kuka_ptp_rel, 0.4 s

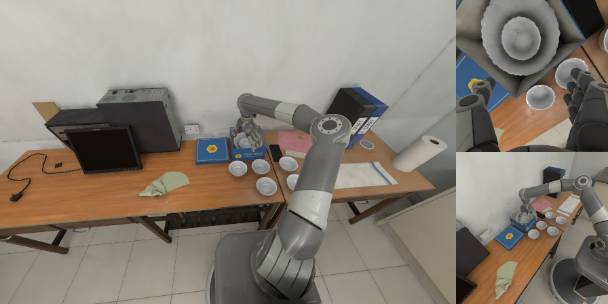R joints 41 63 72 84 140 -90 19, 704 -21 935, 7 -6 -100, -71 -70 -1, 146, tips 0 -86 176, 30 84 178, 0 83 178, -30 83 178. Torso joints 734. Base. Head -5 48. Camera 18 150 1602, 67 -6 -74, -9 -100 0

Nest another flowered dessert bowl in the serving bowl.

PTP_REL {A1 4.96, A2 -6.45, A3 2.31, A4 18.18, A5 -2.76, A6 6.83, A7 9.35}
GRIP(145.3)
SET_thumb({thumb_x 0.0, thumb_y 1.5, thumb_z 0.1})
